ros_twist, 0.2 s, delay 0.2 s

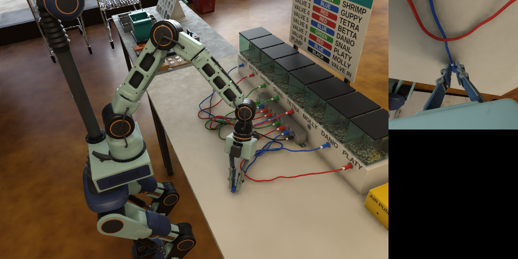R 364 -282 36, -26 -22 -94, 65 -76 0, 13. Base. Camera 61 -988 929, 19 75 -63, 94 -32 -10

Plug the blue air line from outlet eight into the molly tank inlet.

twist: {linear: {x: -0.001, y: 0.001, z: 0.118}, angular: {x: 0.00, y: 0.00, z: 0.00}}
gripper: {position: 0.000}
cmd_vel: {linear: {x: 0.000, y: 0.000}, angular: {z: 0.00}}
